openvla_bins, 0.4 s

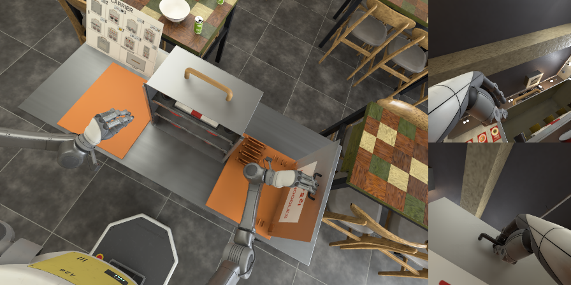R 380 167 828, 91 42 7, 22 -31 -92, 0, tips 19 50 132, 24 57 135, 6 51 133, -11 55 130. L -304 -84 765, 72 -46 52, -33 43 84, 12, tips 16 -37 134, 25 -65 136, 7 -64 136, -11 -43 72. Base. Camera 1077, 17 -33 -93

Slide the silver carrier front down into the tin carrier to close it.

131 122 114 128 128 128 0 129 129 128 128 128 128 128 128 128 128 128 128 128 128 128 128 128 128 30 128 128 128 128 128 128 128 128 128 128 128 128 128 128 128
